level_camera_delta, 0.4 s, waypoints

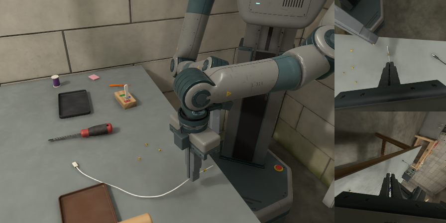R 130 514 584, -11 51 -86, 30 -80 -51, 6. L 73 536 498, 6 100 4, 56 0 -83, 3. Camera 583, 1 56 83, 100 -1 0

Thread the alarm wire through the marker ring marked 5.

R515523473500500500501 L500500500500500500503
